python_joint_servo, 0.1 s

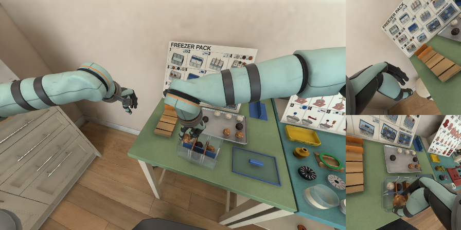R joints 114 30 -92 104 -115 101 -55, 411 28 117, -13 34 -93, 46 -81 -36, 16, tips 13 18 105, 12 57 106, 5 37 56. L joints 67 82 -50 128 89 -90 93, 478 250 153, 0 0 -100, -100 -1 0, 18, tips 12 -24 105, 20 -55 105, 5 -54 105. Torso joints 234. Base. Camera 149 18 499, 67 15 -72, 19 -98 -3
right.servo_j([1.997, 0.529, -1.605, 1.816, -2.011, 1.770, -0.953])
right.gripper.move(0.016)
right.move_thumb(0.013, 0.018, 0.105)
right.move_index(0.012, 0.057, 0.106)
right.move_middle(0.005, 0.037, 0.056)
left.servo_j([1.174, 1.432, -0.871, 2.234, 1.549, -1.570, 1.620])
left.gripper.move(0.018)
left.move_thumb(0.012, -0.024, 0.105)
left.move_index(0.020, -0.055, 0.105)
left.move_middle(0.005, -0.054, 0.105)
torso.move(0.234)
base.move(0.000, 0.000, 0.000)

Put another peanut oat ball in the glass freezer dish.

right.servo_j([1.955, 0.506, -1.630, 1.808, -2.043, 1.735, -0.923])
right.gripper.move(0.001)
right.move_thumb(0.013, 0.026, 0.104)
right.move_index(0.013, 0.050, 0.105)
left.servo_j([1.174, 1.431, -0.871, 2.233, 1.549, -1.570, 1.620])
left.move_index(0.020, -0.055, 0.106)
